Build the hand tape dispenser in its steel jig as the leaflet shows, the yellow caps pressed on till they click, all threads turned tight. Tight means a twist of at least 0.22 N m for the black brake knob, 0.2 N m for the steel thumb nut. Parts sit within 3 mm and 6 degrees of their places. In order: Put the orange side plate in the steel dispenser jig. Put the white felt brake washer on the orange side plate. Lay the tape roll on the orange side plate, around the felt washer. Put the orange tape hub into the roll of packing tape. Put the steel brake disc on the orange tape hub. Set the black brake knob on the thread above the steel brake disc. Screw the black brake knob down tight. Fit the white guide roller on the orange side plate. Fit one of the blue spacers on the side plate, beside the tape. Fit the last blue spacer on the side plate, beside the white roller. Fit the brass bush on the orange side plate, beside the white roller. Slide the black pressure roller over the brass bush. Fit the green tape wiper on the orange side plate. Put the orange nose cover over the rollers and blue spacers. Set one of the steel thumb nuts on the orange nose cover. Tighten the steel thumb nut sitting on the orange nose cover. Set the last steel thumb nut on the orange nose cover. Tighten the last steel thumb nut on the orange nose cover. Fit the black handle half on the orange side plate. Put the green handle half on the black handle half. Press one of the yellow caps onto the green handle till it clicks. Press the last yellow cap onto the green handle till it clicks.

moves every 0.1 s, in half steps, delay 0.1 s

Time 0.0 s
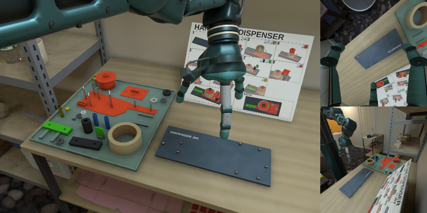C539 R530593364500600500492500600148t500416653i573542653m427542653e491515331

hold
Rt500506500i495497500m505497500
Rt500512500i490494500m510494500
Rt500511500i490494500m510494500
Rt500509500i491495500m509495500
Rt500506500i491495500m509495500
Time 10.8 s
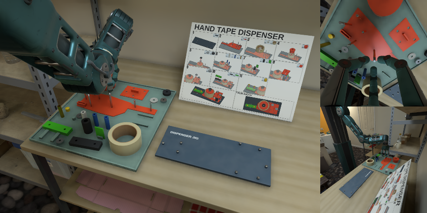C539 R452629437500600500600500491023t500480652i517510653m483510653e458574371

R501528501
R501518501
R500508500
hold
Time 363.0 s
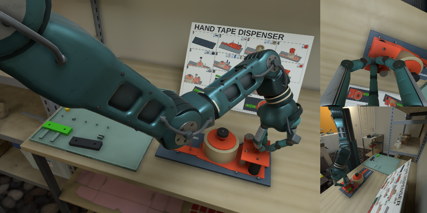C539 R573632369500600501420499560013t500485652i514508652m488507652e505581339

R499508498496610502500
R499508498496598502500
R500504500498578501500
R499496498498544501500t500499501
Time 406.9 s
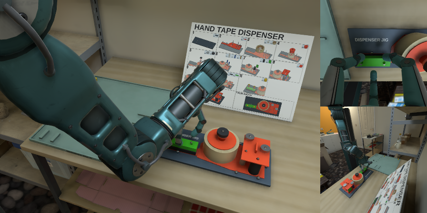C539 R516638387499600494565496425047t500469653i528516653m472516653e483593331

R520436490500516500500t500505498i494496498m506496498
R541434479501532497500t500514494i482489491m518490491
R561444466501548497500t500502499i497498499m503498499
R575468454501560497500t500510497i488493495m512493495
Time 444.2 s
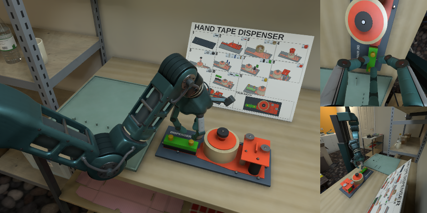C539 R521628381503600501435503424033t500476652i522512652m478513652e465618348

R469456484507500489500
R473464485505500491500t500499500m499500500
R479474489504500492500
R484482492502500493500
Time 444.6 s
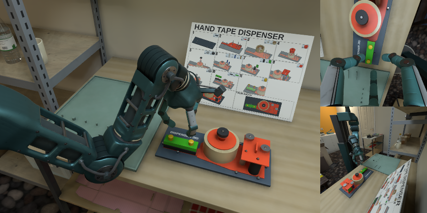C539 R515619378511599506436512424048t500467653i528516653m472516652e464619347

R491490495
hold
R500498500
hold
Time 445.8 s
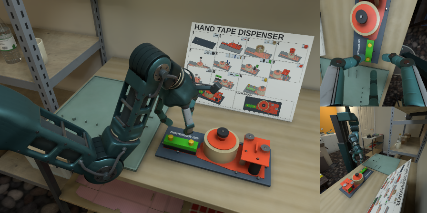C539 R514617377513599507436514424048t500468652i528516653m472516652e464619347

done
